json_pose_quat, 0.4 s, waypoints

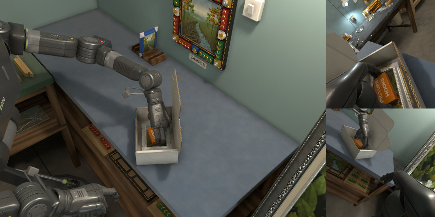R 351 -357 152, 10 4 -99, 90 42 11, 96, tips 15 -12 123, 24 106 124, 6 106 125, -10 40 66, -22 39 59. L 561 -17 43, 1 -1 -100, -19 98 -1, 70, tips 15 -4 124, 24 -88 125, 6 -88 125, -10 -42 56, -22 -42 51. Base. Camera 494 -769 928, 9 71 -70, 99 -13 0
{"right": {"position": [0.351, -0.357, 0.152], "rotation": [0.030, 0.534, 0.843, 0.045], "gripper": 0.096, "thumb": [0.015, -0.012, 0.123], "index": [0.024, 0.106, 0.124], "middle": [0.006, 0.106, 0.125], "ring": [-0.010, 0.040, 0.066], "little": [-0.022, 0.039, 0.059]}, "left": {"position": [0.561, -0.017, 0.043], "rotation": [0.003, -0.095, 0.995, -0.003], "gripper": 0.070, "thumb": [0.015, -0.004, 0.124], "index": [0.024, -0.088, 0.125], "middle": [0.006, -0.088, 0.125], "ring": [-0.010, -0.042, 0.056], "little": [-0.022, -0.042, 0.051]}, "base": [0.000, 0.000, 0.000]}

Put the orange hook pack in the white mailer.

{"right": {"gripper": 0.069, "thumb": [0.015, 0.007, 0.124], "index": [0.024, 0.087, 0.126], "middle": [0.006, 0.091, 0.125], "little": [-0.021, 0.039, 0.059]}, "left": {"position": [0.561, -0.017, 0.044], "gripper": 0.072, "thumb": [0.015, -0.003, 0.124], "index": [0.023, -0.090, 0.125], "middle": [0.006, -0.090, 0.125], "ring": [-0.010, -0.042, 0.057]}}
